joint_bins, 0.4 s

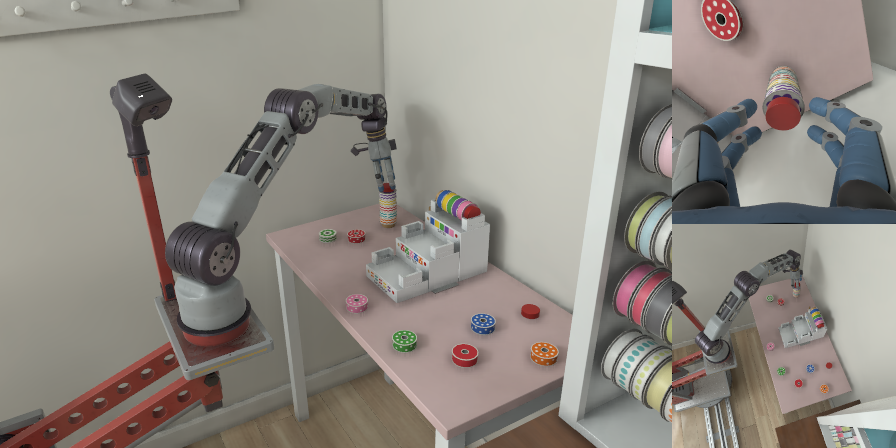R joints -28 51 58 -9 67 -28, 972 316 156, 15 -9 -98, 51 86 -1, 57, tips 19 -37 146, 18 36 146, -18 37 146, -18 -36 146. Torso joints 366. Base. Camera 84 -1174 856, 38 81 -44, 89 -45 -6

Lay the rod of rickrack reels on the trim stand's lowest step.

110 113 171 60 89 188 156 128 124 128 128 132 128 128 133 128 128 123 128 128 128 128 128
